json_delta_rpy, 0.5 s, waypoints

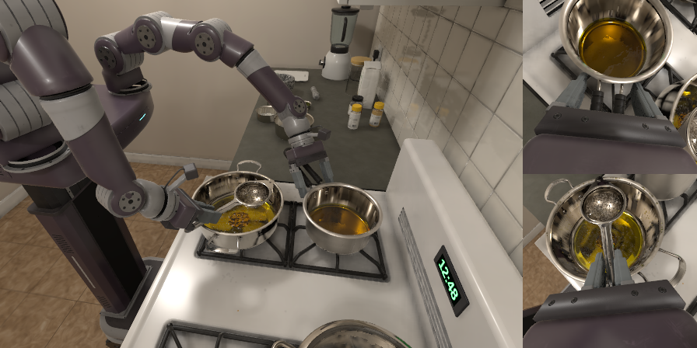R 418 -169 113, 47 54 -70, 76 -65 1, 19. L 667 -13 90, 38 -52 -76, -81 -59 -1, 78. Camera 611 -603 590, -13 78 -62, 99 15 -1

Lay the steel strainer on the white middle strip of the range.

{"right": {"position": {"x": 2.2, "y": -8.4, "z": 29.8}, "rotation": {"roll": -0.3, "pitch": -0.3, "yaw": -0.6}, "grip": 0.00}, "left": {"position": {"x": -10.3, "y": 12.7, "z": 24.2}, "rotation": {"roll": 0.0, "pitch": 0.1, "yaw": 0.0}, "grip": 1.00}}
